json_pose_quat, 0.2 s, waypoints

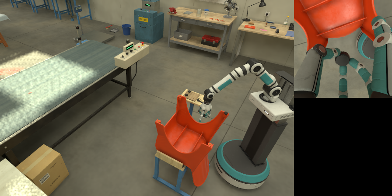R 633 -80 537, 0 0 -100, -86 52 0, 28, tips 0 -23 146, 90 -29 145, 13 17 147, -13 19 146, -90 -29 145. Base. Camera 1503 1125 1840, -20 -76 -62, -97 25 0
{"arm": {"position": [0.633, -0.080, 0.537], "rotation": [0.002, 0.491, -0.871, 0.001], "gripper": 0.028, "thumb": [0.000, -0.023, 0.146], "index": [0.090, -0.029, 0.145], "middle": [0.013, 0.017, 0.147], "ring": [-0.013, 0.019, 0.146], "little": [-0.090, -0.029, 0.145]}, "base": [0.000, 0.000, 0.000]}

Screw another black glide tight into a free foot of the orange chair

{"arm": {"position": [0.647, -0.028, 0.538], "rotation": [0.000, 0.547, -0.837, -0.002], "gripper": 0.014, "thumb": [0.000, -0.011, 0.140], "middle": [0.006, 0.007, 0.141], "ring": [-0.007, 0.010, 0.141], "little": [-0.089, -0.029, 0.145]}}
